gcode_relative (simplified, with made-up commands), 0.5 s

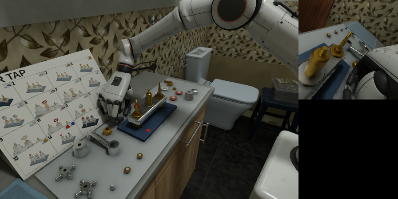R 683 179 9, 1 0 -100, -32 95 0, 2, tips 24 47 155, 26 81 157, 9 61 105, -14 57 94, -30 56 84. Base. Camera 192 515 453, 60 -61 -52, -72 -69 -2

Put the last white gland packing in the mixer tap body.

G91 G1 X-0.6 Y-0.9 Z7.8 A0.0 B0.1 C-0.5 S0.4
M100 (thumb) -0.6 3.1 -0.8
M100 (index) 0.0 -1.3 -0.8
M100 (middle) 0.1 -0.7 -7.6
M100 (ring) 0.2 -0.4 -6.5
M100 (little) 1.4 1.2 -7.4
